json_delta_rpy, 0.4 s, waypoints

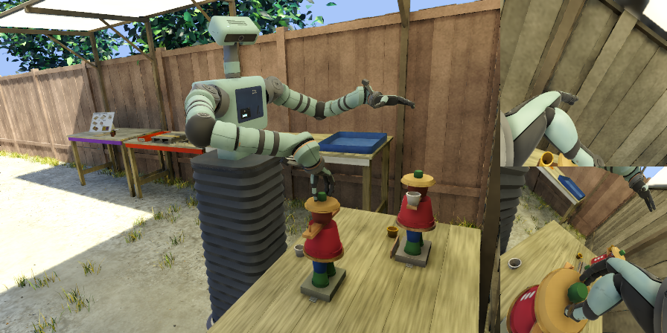R 457 -199 332, 0 -1 -100, 25 97 -1, 46, tips 13 10 105, 18 68 105, 4 68 105. L 575 222 553, 33 -91 -26, -94 -34 0, 81, tips 13 28 93, 17 -106 96, 3 -106 94. Base. Camera 846 -1110 728, -56 78 -28, 82 56 -8

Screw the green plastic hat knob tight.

{"right": {"position": {"x": -2.8, "y": 0.5, "z": 0.0}, "rotation": {"roll": 0.7, "pitch": -0.2, "yaw": 48.5}, "grip": 0.58, "thumb": {"thumb_x": -0.3, "thumb_y": -0.5, "thumb_z": 0.2}, "index": {"index_x": 0.0, "index_y": 0.2, "index_z": 0.0}, "middle": {"middle_x": 0.0, "middle_y": -0.2, "middle_z": -0.1}}, "left": {"position": {"x": -0.2, "y": 0.7, "z": -0.2}, "thumb": {"thumb_x": 0.4, "thumb_y": -0.1, "thumb_z": 0.0}, "index": {"index_x": 0.7, "index_y": -2.4, "index_z": -3.2}, "middle": {"middle_x": 0.1, "middle_y": -0.3, "middle_z": -0.3}}}
